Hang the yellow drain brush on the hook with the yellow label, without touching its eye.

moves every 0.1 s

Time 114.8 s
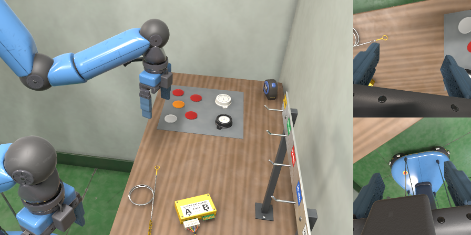C540 R445658344500600500452500412094e368619345 L487658455500600500548500588094e412622445

L500500500500500500466
L500502493500506500500
L500504482500515500500
L500510472500524500500
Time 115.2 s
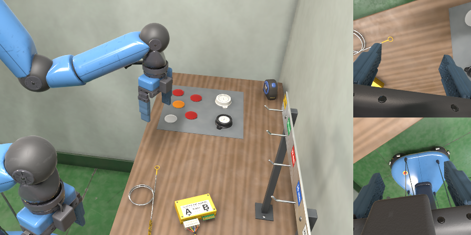C540 R445658344500600500452500412094e368618345 L488659449500600500561500579082e411622443

L501516467500531500500
L501522468500534500500
L500527472500534500500
L500533477499534500500
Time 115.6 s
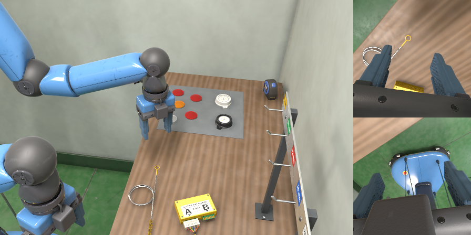C540 R445658344500600500452500412094e368618345 L488670436500600501592500538060e409623439

L500538481499534500500
L500537486500530499500
L500531491500524499500
L500520496500515500500
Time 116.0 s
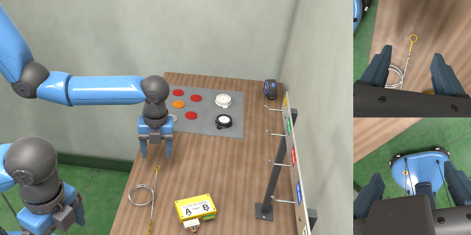C540 R445658344500600500452500412094e368618345 L488685431500600500600500498060e408623438

hold
L500501500
hold
L500499500499500499466
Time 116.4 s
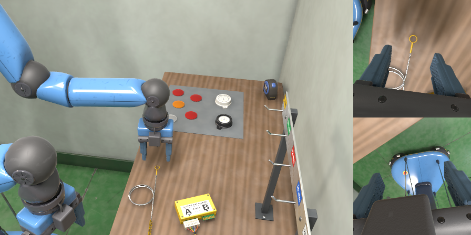C540 R445658344500600500452500412094e368618345 L488686430500600500600500496060e409623437

L500503493
L499511483
L499517479
L499521480500501500500
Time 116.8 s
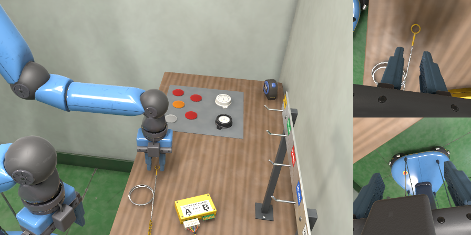C540 R445658344500600500452500412094e368618345 L488692424500600500600500495026e409623436

L499522486
L499520493
L500515497
L500510499
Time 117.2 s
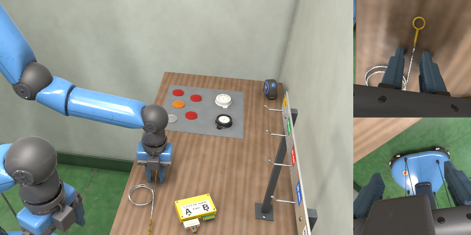C540 R445658344500600500452500412094e368618345 L488700420500600500600500495026e411622434

L500505500
hold
hold
hold
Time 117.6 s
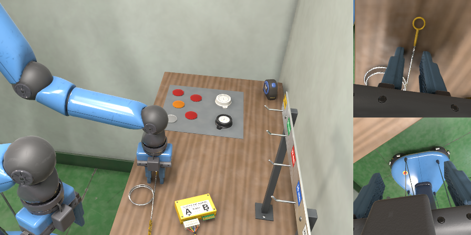C540 R445658344500600500452500412094e368618345 L488700420500600500600500495026e411622434

L500501500
L500500500
hold
hold
L500500500500500499474
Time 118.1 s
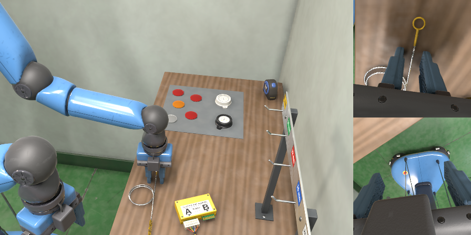C540 R445658344500600500452500412094e368619345 L488700420500600500600500495026e411622434

hold
hold
hold
hold
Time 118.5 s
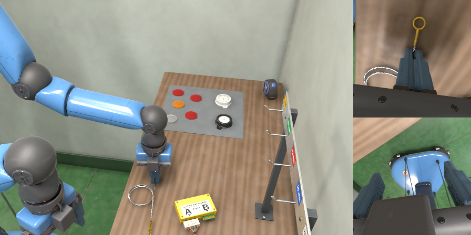C540 R445658344500600500452500412094e368618345 L487700420501600500600499495002e411622434

hold
hold
hold
L500491500
L500480500
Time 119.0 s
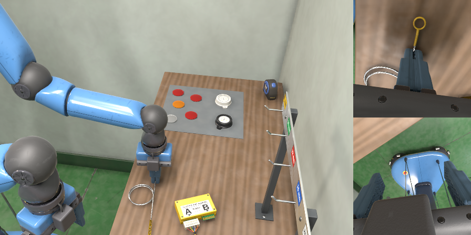C540 R445658344500600500452500412094e368618345 L488700420501600500600499495002e410622434

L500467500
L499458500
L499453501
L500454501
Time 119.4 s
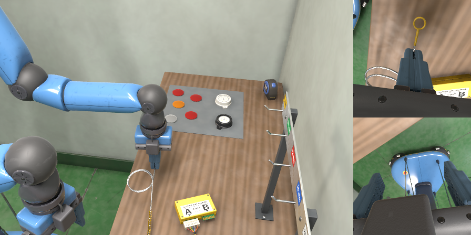C540 R445658344500600500452500412094e368618345 L488681420501600500600498495002e408623435

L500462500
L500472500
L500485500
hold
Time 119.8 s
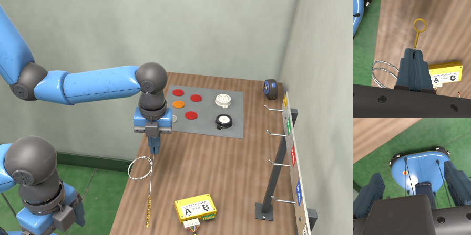C540 R445658344500600500452500412094e368618345 L488669421501600500600499495002e409623435

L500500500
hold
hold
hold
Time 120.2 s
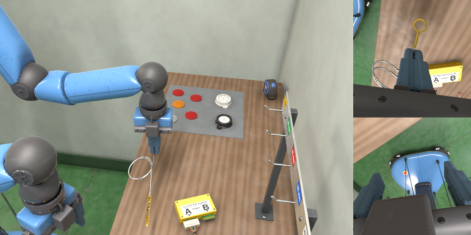C540 R445658344500600500452500412094e368618345 L488669421501600500600499495002e410623435

hold
hold
hold
hold
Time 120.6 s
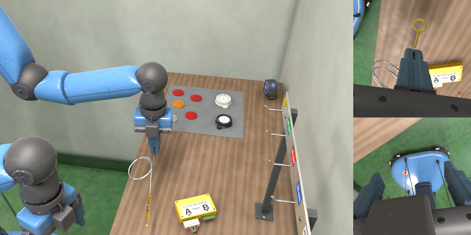C540 R445658344500600500452500412094e368618345 L488669421501600500600499495002e410623435

hold
hold
hold
hold
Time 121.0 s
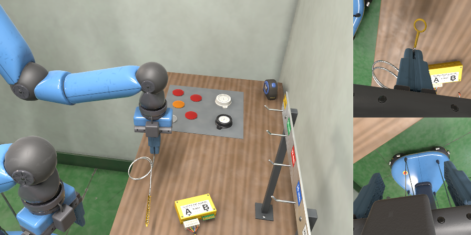C540 R445658344500600500452500412094e368618345 L488669421501600500600499495002e410623435

hold
hold
hold
hold
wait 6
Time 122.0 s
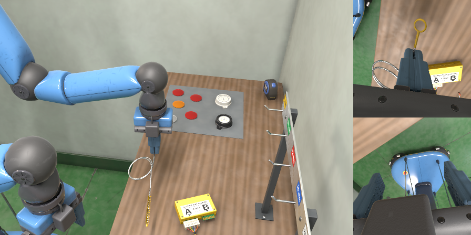C540 R445658344500600500452500412094e368618345 L488669421501600500600499495002e410623435

L504490500504504497500
L508478500508508493500
L515467500513512489500
L521460500518516485500
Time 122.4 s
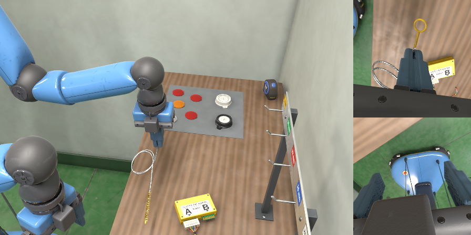C540 R445658344500600500452500412094e368618345 L492660421511599511598491483002e410622433

L526458498520517484500
L529459497519517484500
L531461496519517484500
L532464495519517483500
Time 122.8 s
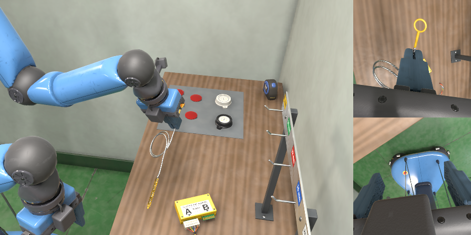C540 R445658344500600500452500412094e368618345 L504642419540586532586477453002e411621428

L534466494519517483500
L535468493520517483500
L535471492520517483500
L535474491519518483500
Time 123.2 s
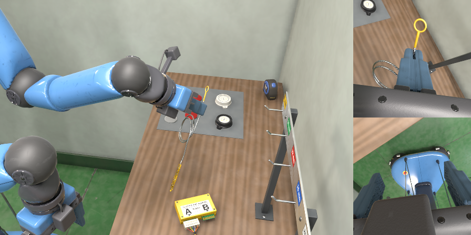C540 R445658344500600500452500412094e368618345 L519628416568561540564477427002e412621425

L534477491519518484500
L533481491519518484500
L532485491519518483500
L529488491518517484500
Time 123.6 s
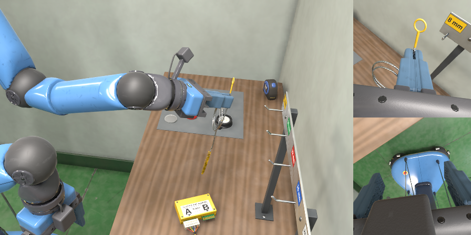C540 R445658344500600500452500412094e368618345 L534619412590531532537489408002e411621425

L520493492514513487500
L512497495509509491500
L506500498
hold
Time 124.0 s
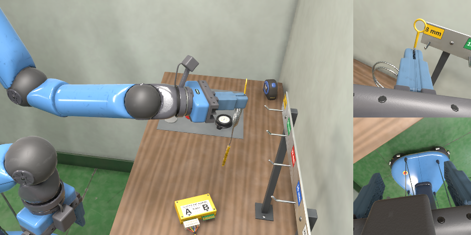C540 R445658344500600500452500412094e368618345 L541617409597514522522500403002e411621427

L499500501500500500500
L499500501
hold
hold
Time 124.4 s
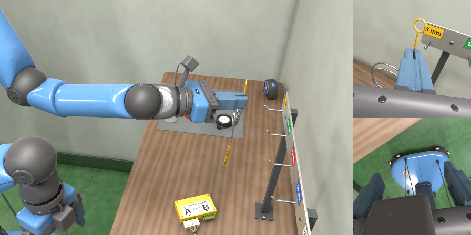C540 R445658344500600500452500412094e368618345 L541617409597514522522500402002e411621427

L500499500
L500499501
hold
hold
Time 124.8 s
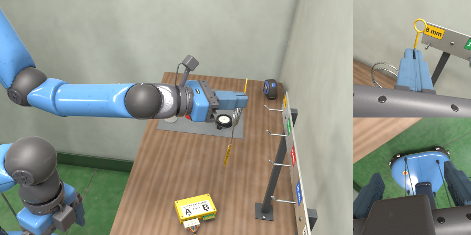C540 R445658344500600500452500412094e368618345 L541617410597514522522500402002e411621427

hold
hold
hold
hold
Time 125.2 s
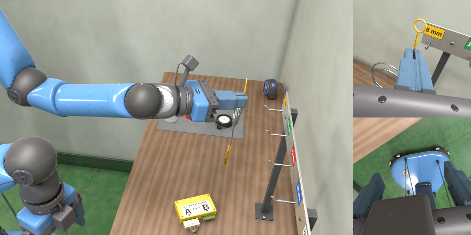C540 R445658344500600500452500412094e368618345 L541617410597514522522500402002e411621427

hold
hold
hold
hold
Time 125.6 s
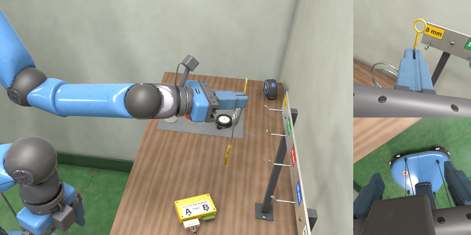C540 R445658344500600500452500412094e368618345 L541617410597514522522500403002e411621427

L500499500
hold
hold
hold
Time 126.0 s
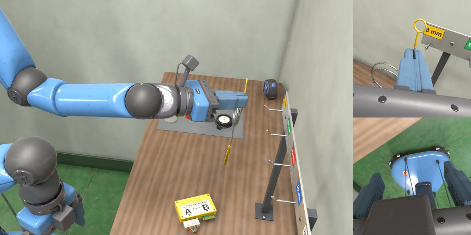C540 R445658344500600500452500412094e368618345 L541617410597514522522500403002e411621427

hold
hold
hold
hold
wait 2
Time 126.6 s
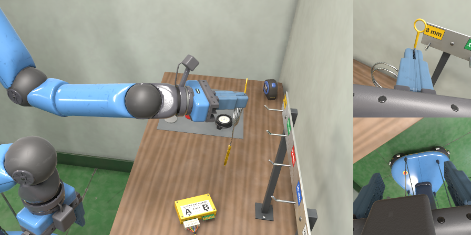C540 R445658344500600500452500412094e368618345 L541617410597514522522500403002e411621427

hold
hold
L506511497500499501500
L512523493499497503500
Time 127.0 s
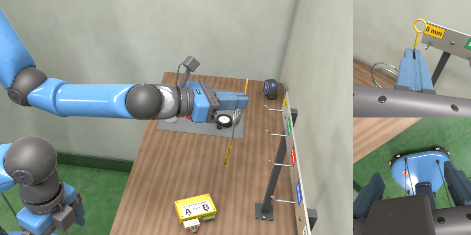C540 R445658344500600500452500412094e368618345 L542619409596514523523500403002e412621426

L516526492499496504500
L517523493499496505500
L514517496499497504500
L509509498499498503500
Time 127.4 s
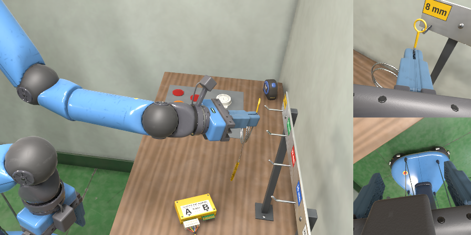C540 R445658344500600500452500412094e368618345 L549629406594520528528500404002e420616422

L504503500
hold
hold
L499500500
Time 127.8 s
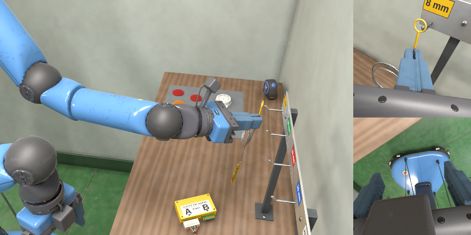C540 R445658344500600500452500412094e368618345 L550630406593522528529500404002e422615421

hold
hold
L500500499
hold
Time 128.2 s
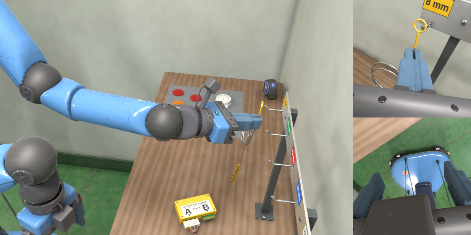C540 R445658344500600500452500412094e368618345 L550630406593522529529500404002e422615421

hold
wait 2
L500500500
hold
hold
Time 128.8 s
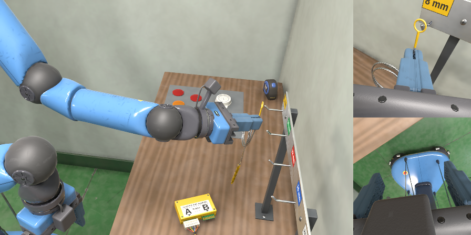C540 R445658344500600500452500412094e368618345 L550630406593522529529500404002e422615421

hold
hold
hold
hold
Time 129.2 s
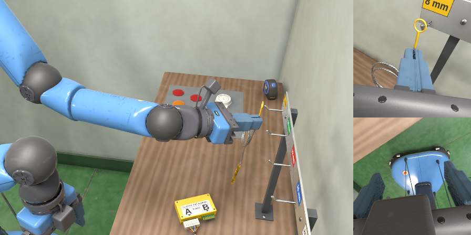C540 R445658344500600500452500412094e368618345 L550630406593522528529500404002e422615421

hold
hold
hold
hold
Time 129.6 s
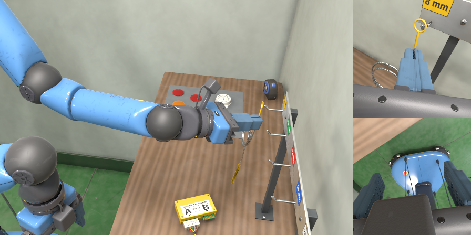C540 R445658344500600500452500412094e368618345 L550630406593522528529500404002e422615421

hold
hold
hold
hold
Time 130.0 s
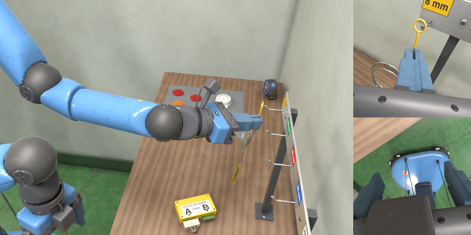C540 R445658344500600500452500412094e368618345 L550630406593522528529500404002e422615421

hold
hold
hold
hold
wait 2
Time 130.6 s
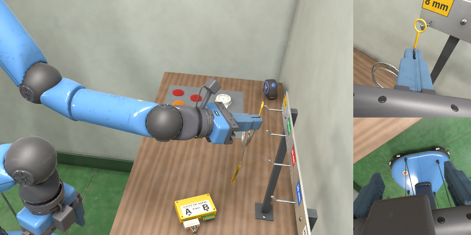C540 R445658344500600500452500412094e368618345 L550630406593522528529500404002e422615421

hold
hold
hold
hold
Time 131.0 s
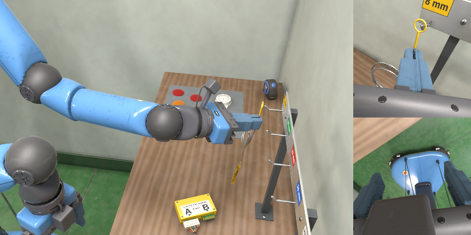C540 R445658344500600500452500412094e368618345 L550630406593522528529500404002e422615421

hold
hold
hold
hold
